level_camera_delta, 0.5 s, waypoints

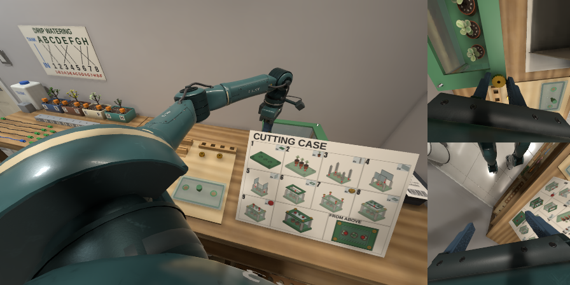R 315 158 -4, 0 100 0, -61 0 80, 110. L 214 375 538, 0 100 0, -57 0 -82, 35. Base. Head 53 38. Camera 541, 0 62 78, 100 0 0

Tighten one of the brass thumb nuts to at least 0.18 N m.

R500500500 L500500500499373500500 B500500500
